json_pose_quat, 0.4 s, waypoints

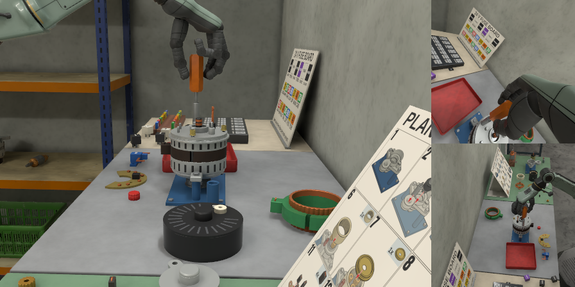R 621 -131 256, 0 0 -100, 99 -11 0, 35, tips 19 29 148, 31 83 150, 8 83 149, -13 49 80. Base. Camera 237 -950 323, 45 86 -25, 89 -46 2
{"arm": {"position": [0.621, -0.131, 0.256], "rotation": [0.002, -0.746, -0.666, -0.001], "gripper": 0.035, "thumb": [0.019, 0.029, 0.148], "index": [0.031, 0.083, 0.150], "middle": [0.008, 0.083, 0.149], "ring": [-0.013, 0.049, 0.080]}, "base": [0.000, 0.000, 0.000]}

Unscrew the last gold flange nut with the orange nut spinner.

{"arm": {"position": [0.621, -0.130, 0.257], "rotation": [0.001, -0.908, -0.420, 0.001], "thumb": [0.020, 0.029, 0.148]}}
